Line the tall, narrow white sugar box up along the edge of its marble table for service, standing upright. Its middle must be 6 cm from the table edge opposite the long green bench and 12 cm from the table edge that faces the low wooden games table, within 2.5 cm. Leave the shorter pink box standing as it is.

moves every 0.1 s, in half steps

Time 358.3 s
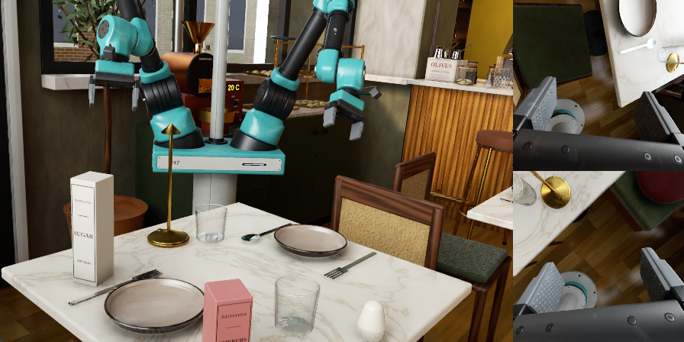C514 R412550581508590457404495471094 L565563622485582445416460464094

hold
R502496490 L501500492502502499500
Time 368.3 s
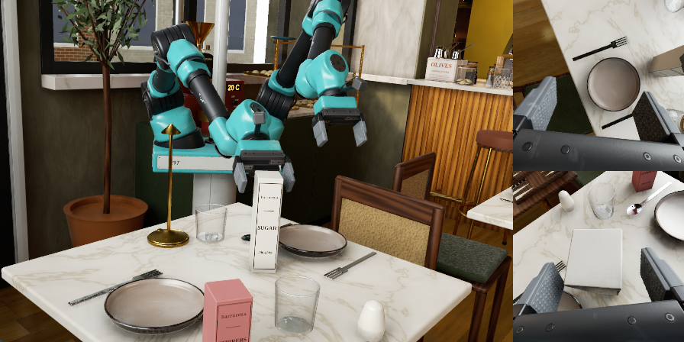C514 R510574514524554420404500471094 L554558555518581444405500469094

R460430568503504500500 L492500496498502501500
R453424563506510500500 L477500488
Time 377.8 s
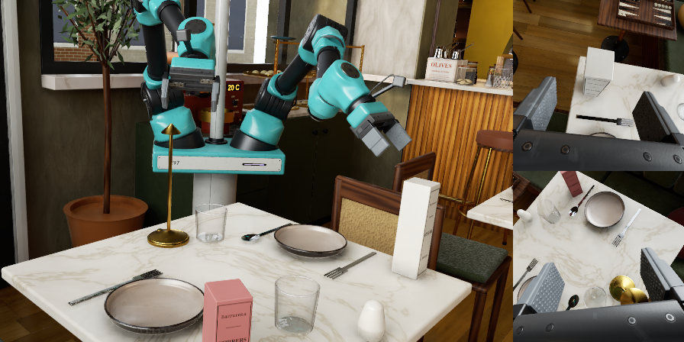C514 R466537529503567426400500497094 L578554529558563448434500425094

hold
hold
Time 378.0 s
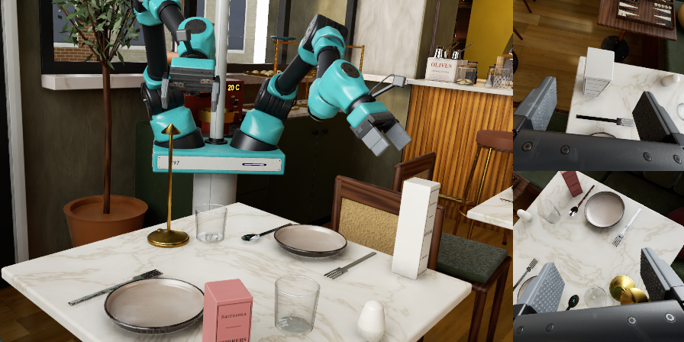C514 R466537529503567426400500497094 L578554529558563448434500425094

hold
hold
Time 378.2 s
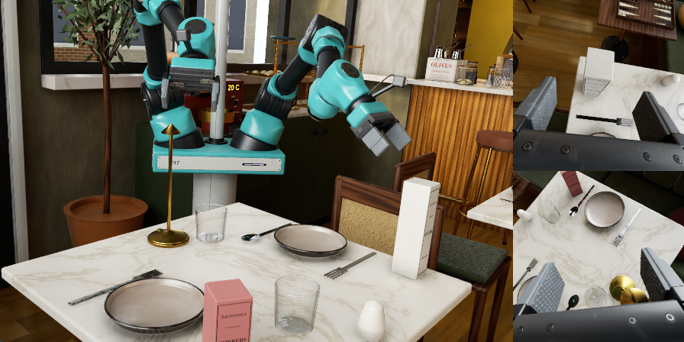C514 R466537529503567426400500497094 L578554529558563448434500425094

hold
hold
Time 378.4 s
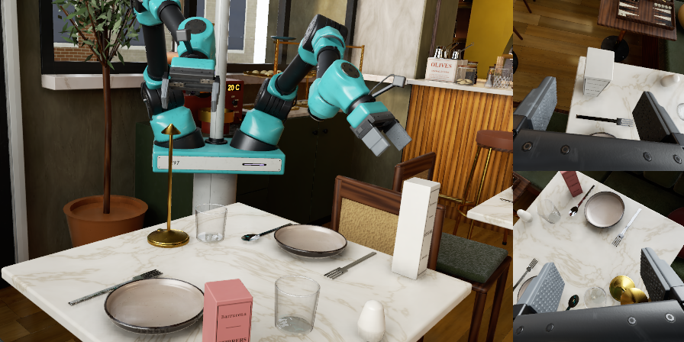C514 R466537529503567426400500497094 L578554529558563448434500425094

done
